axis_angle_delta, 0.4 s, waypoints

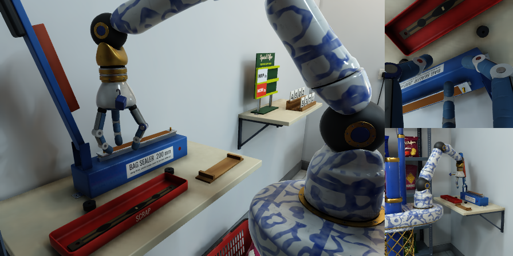R 495 230 986, 0 1 -100, 85 53 0, 48, tips 0 -35 147, 26 15 147, -27 15 147. Base. Camera -2 558 1194, 61 -74 -29, -77 -64 -1

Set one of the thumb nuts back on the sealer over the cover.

position: -1.8 3.7 -1.0; rotation: 0.01 0.05 1.00 9.9; gripper: 3.5; thumb: 0.0 0.7 -0.2; index: -0.8 -0.5 -0.3; middle: 0.8 -0.5 -0.3
base: 0.0 0.0 0.0
